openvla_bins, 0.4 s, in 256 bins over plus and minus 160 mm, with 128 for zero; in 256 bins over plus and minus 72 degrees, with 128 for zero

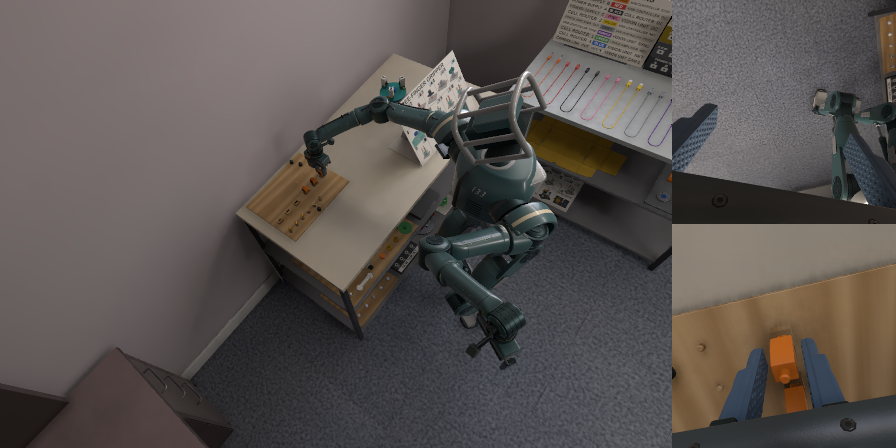R -67 -237 1910, 15 50 85, 77 48 -42, 31. L 407 314 1114, 15 50 85, -34 -78 52, 110. Base. Camera 1548, -15 -50 -85

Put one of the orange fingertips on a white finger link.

128 128 128 128 128 128 29 128 128 128 128 128 128 255 128 128 128
